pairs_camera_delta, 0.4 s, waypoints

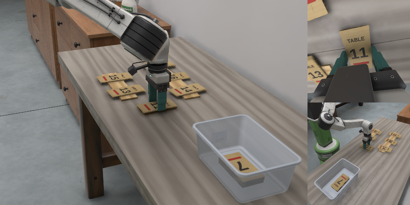R 12 1 1538, 0 90 44, 40 40 -82, 65. Base. Camera 1498, 0 -90 -44

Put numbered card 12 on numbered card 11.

position x=+0 y=+0 z=+0 rotation rx=-0.1 ry=+0.1 rz=-0.1 grip=+11 | base forward=+0 left=+0 turn_left=+0.0
